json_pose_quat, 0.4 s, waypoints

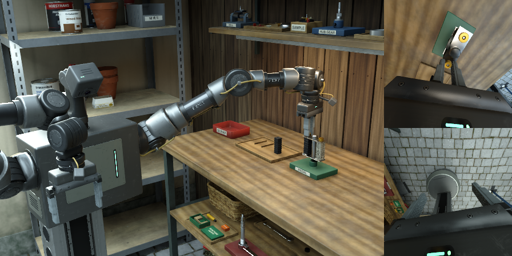R 351 -163 155, 0 0 -100, 0 -100 0, 110. L 404 777 153, 0 0 -100, 4 -100 0, 16. Base. Camera 1298 -552 679, -73 61 -30, 65 76 -4
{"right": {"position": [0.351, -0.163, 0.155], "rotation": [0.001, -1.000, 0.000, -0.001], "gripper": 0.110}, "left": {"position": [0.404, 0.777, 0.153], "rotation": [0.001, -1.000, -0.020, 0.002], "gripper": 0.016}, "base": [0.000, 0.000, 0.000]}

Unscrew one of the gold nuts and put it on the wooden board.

{"right": {"position": [0.351, -0.164, 0.155]}, "left": {"position": [0.405, 0.777, 0.153], "rotation": [0.000, -0.983, -0.183, 0.001], "gripper": 0.031}}
